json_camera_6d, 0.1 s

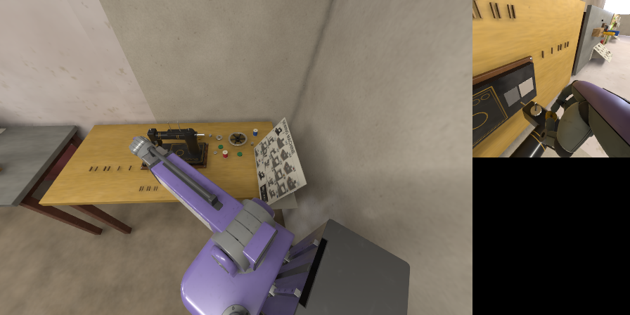R -446 -74 901, 19 -33 93, -95 19 26, 0, tips 18 34 104, 18 62 105, 7 33 71, -8 29 65, -17 31 57. Base. Head -55 52. Camera 1669, 0 -62 -79
{"arm": {"position": [-0.446, -0.074, 0.901], "rotation": [0.262, 0.926, 0.272, -0.947, 0.192, 0.259], "gripper": 0.000, "thumb": [0.018, 0.034, 0.104], "index": [0.018, 0.062, 0.105], "middle": [0.007, 0.033, 0.071], "ring": [-0.008, 0.029, 0.065], "little": [-0.017, 0.031, 0.057]}, "base": [0.000, 0.000, 0.000], "head": [-0.958, 0.908]}

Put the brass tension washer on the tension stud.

{"arm": {"position": [-0.456, -0.033, 0.925], "rotation": [0.314, 0.864, 0.395, -0.942, 0.232, 0.242], "gripper": 0.000, "thumb": [0.018, 0.039, 0.101], "index": [0.019, 0.056, 0.102], "middle": [0.007, 0.033, 0.071], "ring": [-0.009, 0.030, 0.063], "little": [-0.017, 0.031, 0.058]}, "base": [0.000, 0.000, 0.000], "head": [-0.958, 0.908]}
